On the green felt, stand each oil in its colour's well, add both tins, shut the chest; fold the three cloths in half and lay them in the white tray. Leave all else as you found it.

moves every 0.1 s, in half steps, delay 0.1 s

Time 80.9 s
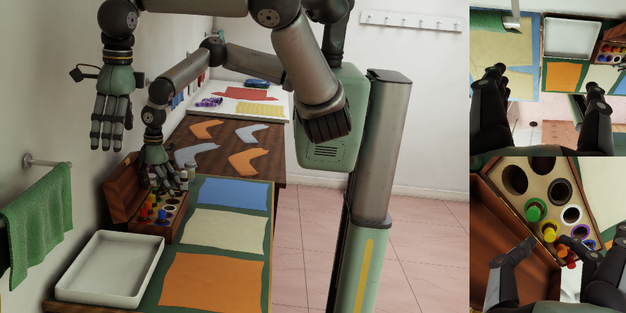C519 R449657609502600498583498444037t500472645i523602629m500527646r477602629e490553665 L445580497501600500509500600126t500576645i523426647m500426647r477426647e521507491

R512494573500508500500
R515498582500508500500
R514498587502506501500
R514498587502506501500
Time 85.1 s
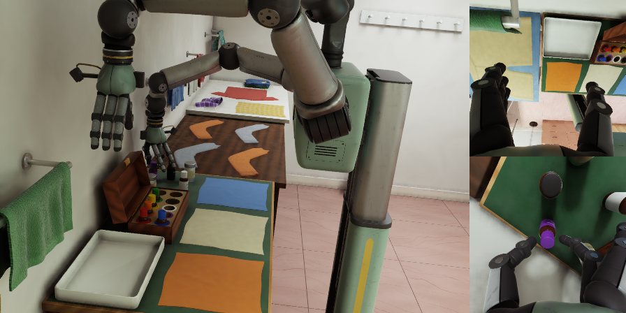C519 R438666684500600500568500427037t500472645i523602629m500527646r477602629e504562702 L445580497501600500509500600126t500576645i523426647m500426647r477426647e521507491

hold
Rt500502500m500499500
Rt500505500m500496500
R503498500
Rt500505500m500496500
Rt500505500m500496500
Rt500505500m500496500
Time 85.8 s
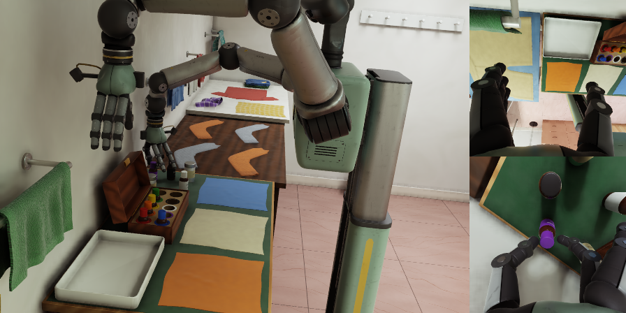C519 R438666684500600500568500427028t500477645i523602629m500522646r477602629e504562702 L445580497501600500509500600126t500576645i523426647m500426647r477426647e521507491

Rt500505500m500496500
Rt500505500m500496500
Rt500505500m500496500
Rt500502499m500496499
Rt500506497i500497503m500489496r500498502
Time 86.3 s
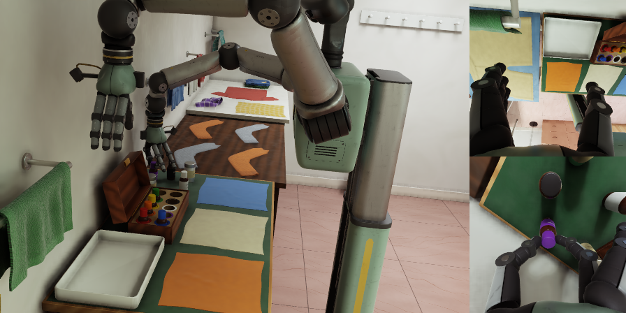C519 R438666684500600500568500427019t500482645i523602629m500519647r477602629e504562702 L445580497501600500509500600126t500576645i523426647m500426647r477426647e521507491

Rt500511495i500494505m500482492r500494505
Rt500512495i500494505m500481492r500492507
Rt500512495i500494505r500493506
Ri500494505r500494505
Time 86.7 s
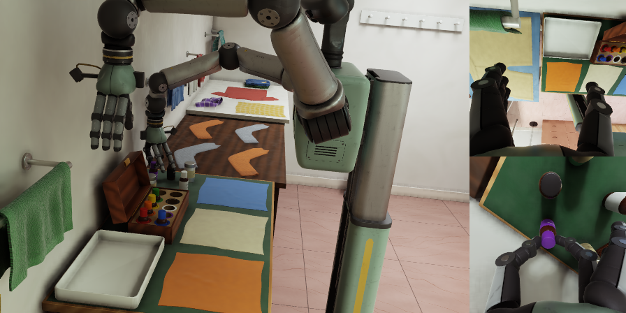C519 R438666684500600500568500427017t500483644i523597633m500517646r477596635e504562702 L445580497501600500509500600126t500576645i523426647m500426647r477426647e521507491

Ri500493505r500494504
Ri500493505
Ri500493504r500497502
R503492500i500493504r500495503
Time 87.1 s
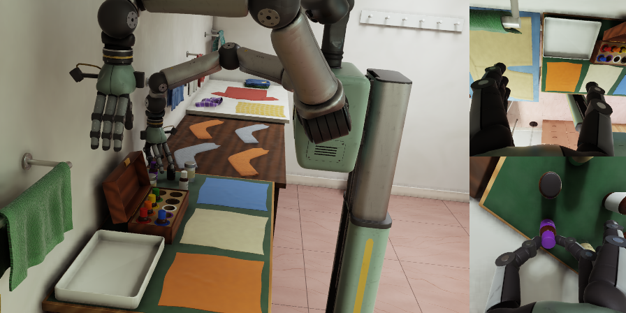C519 R438666684500600500568500427017t500483644i523589640m500518646r477590639e504562702 L445580497501600500509500600126t500576645i523426647m500426647r477426647e521507491

R503484500
R503472500i500494503
R503462500i500495503r500497502
R503450500
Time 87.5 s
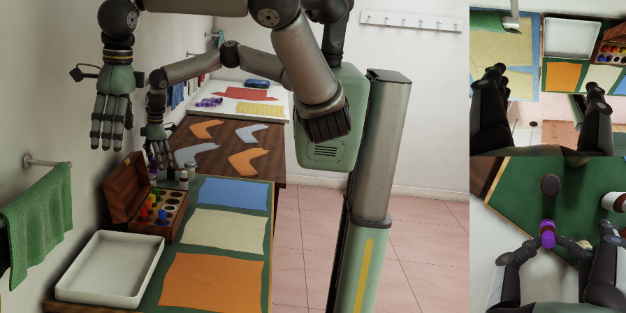C519 R438662684500600500568500426017t500483644i523583643m500518646r477585642e505560703 L445580497501600500509500600126t500576645i523426647m500426647r477426647e521507491

R503440500i500497501
R503434500i500499500r500500499
R504434498
R507440488i500499500r500500499
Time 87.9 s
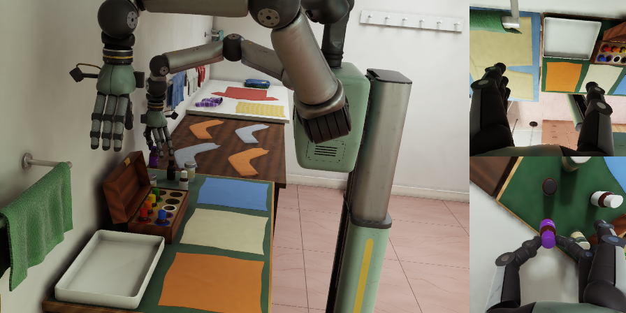C519 R438648684499600500568501427017t500483644i523579645m500518646r477583643e507554704 L445580497501600500509500600126t500576645i523426647m500426647r477426647e521507491

R510450475i500498501r500496502
R514470450r500494503
R519490426e488480476
R522498416e486476469
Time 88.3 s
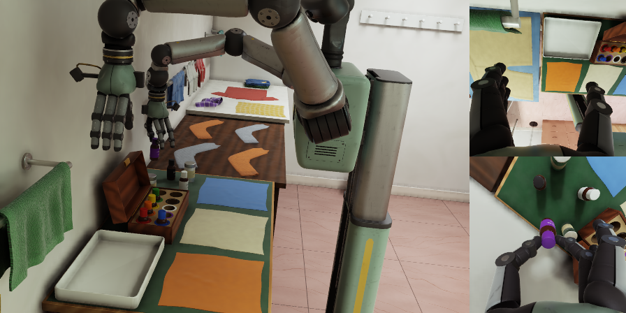C519 R440640676500600500568500426017t500483644i523578645m500518646r477580644e508549703 L445580497501600500509500600126t500576645i523426647m500426647r477426647e521507491

R525496416e483486469
R526498414498502499500e481498473
R526498414e479498468
R525500416
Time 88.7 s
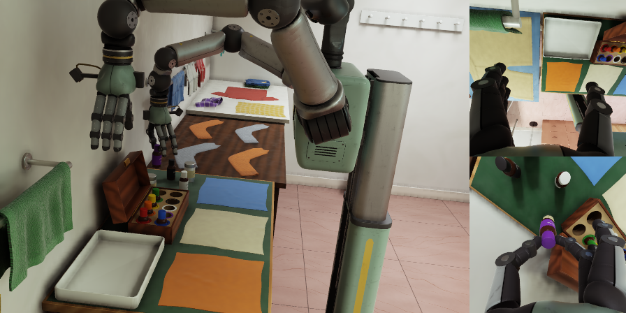C519 R445640657500600500567500426017t500483644i523578645m500518646r477578645e505546697 L445580497501600500509500600126t500576645i523426647m500426647r477426647e521507491

R523498414
R523498414e478484450
R524498417e479480446
R526498414e478492447
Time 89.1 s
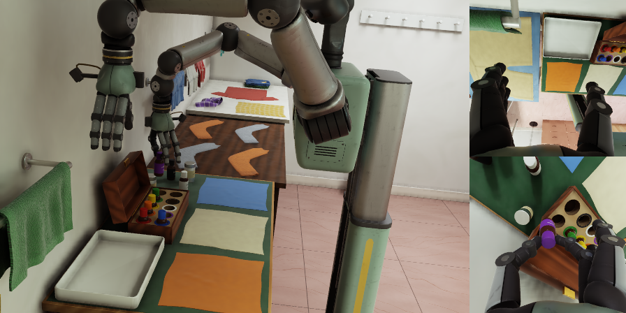C519 R450640635500600500567500426017t500483644i523578645m500518646r477578645e499542686 L445580497501600500509500600126t500576645i523426647m500426647r477426647e521507491

R525498416
R524498417
R524500417
R524498417
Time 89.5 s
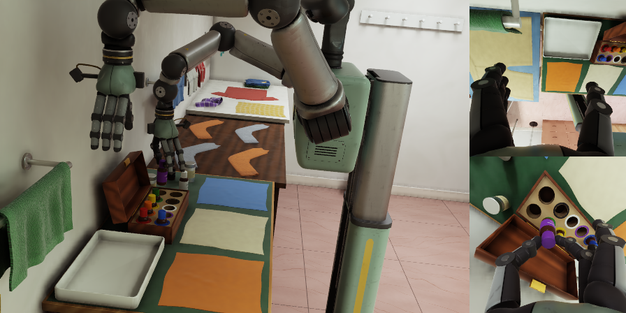C519 R455640619500600500567500426017t500483644i523578645m500518646r477578645e496543678 L445580497501600500509500600126t500576645i523426647m500426647r477426647e521507491

R524498417498502499500
R525498418
R522498426e490498437
R519500436e492500441
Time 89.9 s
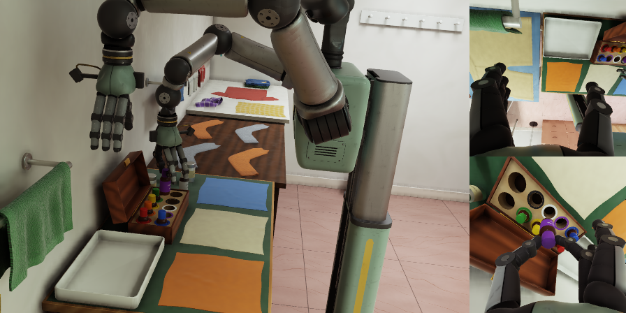C519 R460640598500600500566500425017t500483644i523578645m500518646r477578645e492544661 L445580497501600500509500600126t500576645i523426647m500426647r477426647e521507491

R515504451
R510518470
R506530489
R504534498
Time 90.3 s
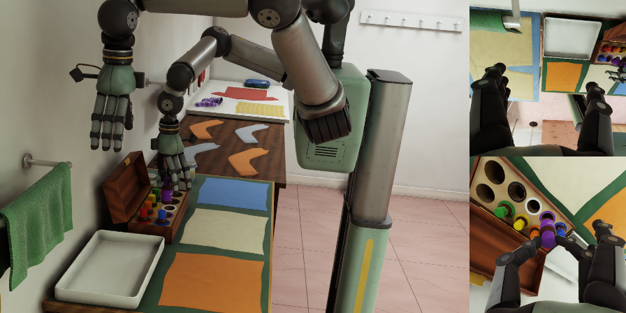C519 R462643591500600500566500425017t500483644i523578645m500518646r477578645e491545655 L445580496501600500509500600126t500576645i523426647m500426647r477426647e521507491

R503532500
R502524501
R503514502
R503506502
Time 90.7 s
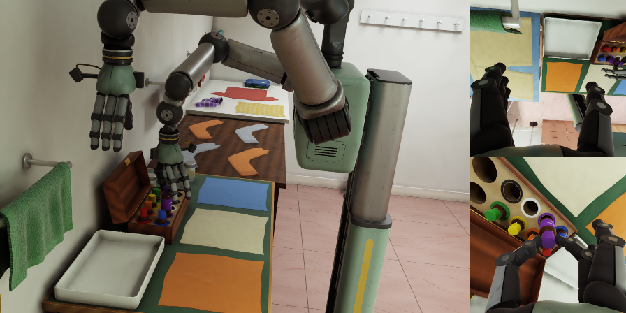C519 R462650590500600500566500425017t500483644i523578645m500518646r477578645e489550654 L445580497501600500509500600126t500576645i523426647m500426647r477426647e521507491

hold
hold
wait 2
R500498503
R499500504497500500500
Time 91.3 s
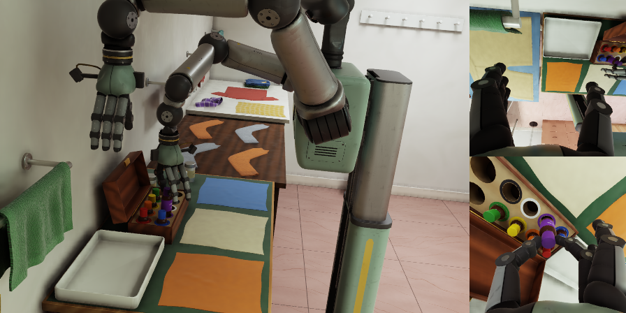C519 R462651590500600500566500425017t500483644i523578645m500518646r477578645e489550654 L445580497501600500509500600126t500576645i523426647m500426647r477426647e521507491

R499504504496500499500
R499506504
R501508506498500499500
R502510504
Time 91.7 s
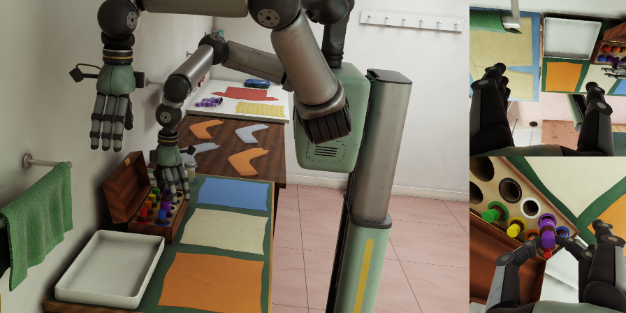C519 R461652591501600498566498425017t500483644i523578645m500518646r477578645e489551655 L445580497501600500509500600126t500576645i523426647m500426647r477426647e521507491

R503510502
R503508500
R502510501
R503514502
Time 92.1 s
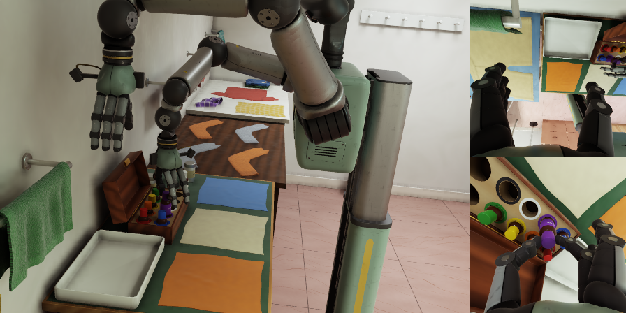C519 R461655591501600498566497425017t500483644i523578645m500518646r477578645e489553655 L445580497501600500509500600126t500576645i523426647m500426647r477426647e521507491

R503520502
R502524501
R502524501
R503520502
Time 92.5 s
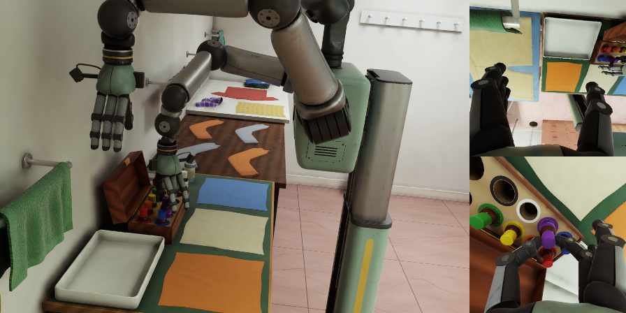C519 R461660591501600498567497425017t500483644i523578645m500518646r477578645e488556655 L445580497501600500509500600126t500576645i523426647m500426647r477426647e521507491

R503516502
R502512501
R502508501
hold
